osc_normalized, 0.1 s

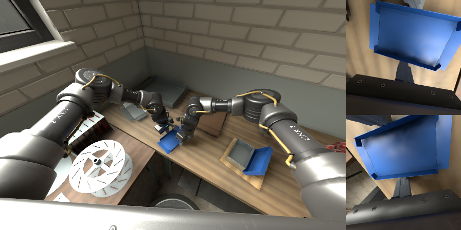R 464 -33 779, -13 16 -98, 71 -67 -21, 0. L 545 61 781, 14 -16 -98, -71 67 -21, 0. Base. Head 3 49. Camera 127 4 1422, 66 3 -75, 5 -100 0

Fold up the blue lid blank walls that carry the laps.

[0.000, 0.000, 0.000, 0.000, 0.000, 0.000, 1.00, 0.000, 0.000, 0.000, 0.000, 0.000, 0.000, 1.00, 0.000, 0.000, 0.000, 0.000, 0.000]
